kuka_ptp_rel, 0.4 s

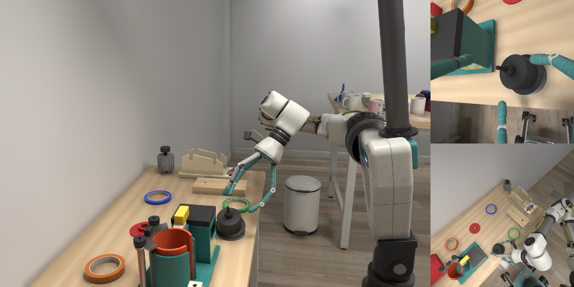R joints 92 45 -61 142 -110 87 38, 446 -2 124, 52 40 -76, -38 -68 -62, 95, tips 0 -54 200, 47 27 200, -47 27 200. Torso joints 218. Base. Camera 285 955 596, 22 -93 -30, -98 -22 -2

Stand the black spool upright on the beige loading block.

PTP_REL {A1 -1.84, A2 -4.31, A3 -4.33, A4 -5.11, A5 -3.45, A6 1.32, A7 -1.23}
GRIP(95.4)
